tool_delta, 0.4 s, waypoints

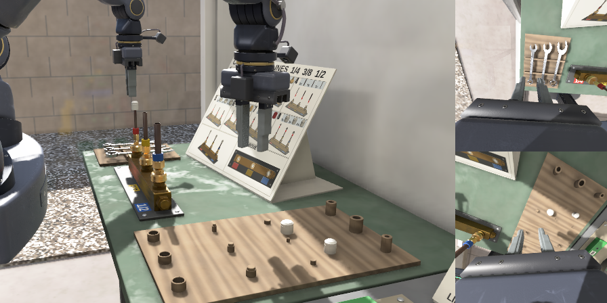R 45 194 799, -1 100 0, 77 0 -64, 31. L -263 182 1326, 0 100 0, 34 0 -94, 24. Base. Camera 1131, 0 26 97, 100 -1 0

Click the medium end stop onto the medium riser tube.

R493630571500500502500 L500500500500500500500 B500500500
